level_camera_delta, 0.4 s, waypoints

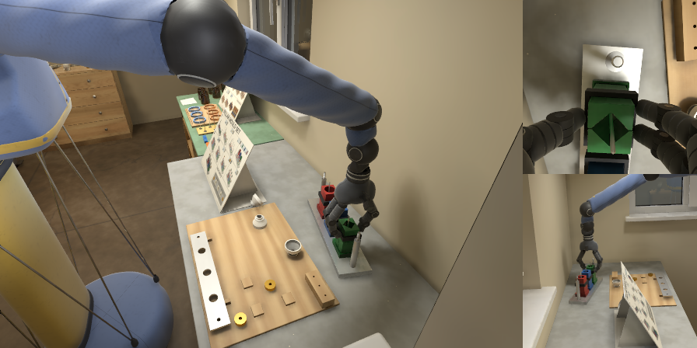R 238 617 641, -1 100 -1, -99 -1 -13, 53, tips 0 -38 176, 15 37 178, -15 37 178. Base. Camera 1471, -2 54 84, 100 4 0

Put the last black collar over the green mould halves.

R500511500500500500485t500506499i500495499m500495499
